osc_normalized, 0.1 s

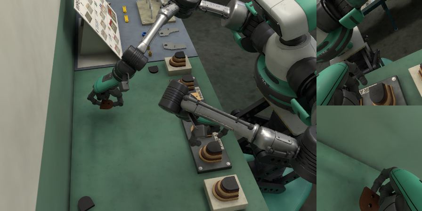R 696 -81 902, 1 0 -100, 94 -35 1, 24, tips 17 20 106, 17 73 107, 6 44 64, -10 41 58, -22 41 52. L 442 193 953, -1 3 -100, 99 12 0, 34, tips 16 -13 111, 16 -81 113, 6 -43 68, -10 -40 60, -22 -40 54. Camera 711 658 1624, -18 -68 -71, -96 27 -1

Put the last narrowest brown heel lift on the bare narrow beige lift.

[-0.144, 0.046, 0.013, 0.003, 0.001, -0.171, 0.82, 0.000, 0.000, 0.000, 0.000, 0.000, 0.000, 0.000, 0.000, 0.000, 0.000, 0.000, 0.000, 0.000, 0.000, 0.000, 0.104, 0.012, 0.008, -0.004, -0.011, 0.245, -0.12, 0.004, 0.038, 0.014, 0.000, -0.035, 0.010, 0.000, 0.000, 0.006, 0.000, 0.000, 0.000, 0.000, 0.000, 0.000]
